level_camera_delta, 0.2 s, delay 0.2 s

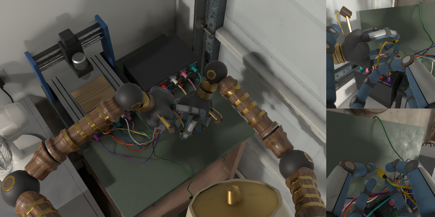R 36 1371 693, -40 83 -38, -91 -36 19, 35, tips 0 -27 179, 28 0 179, 0 27 179, -28 0 179. L -7 1219 689, 43 86 29, -9 36 -93, 0, tips 0 7 164, 115 0 177, 0 -8 164, -116 0 177. Base. Camera 2301, -3 87 50, 100 3 0

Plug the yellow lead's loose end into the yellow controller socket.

R497501497500499500485t500508500i492500500m500491499r509500499 L500500500t500491493i500500500m500514490r500500500 B500500500
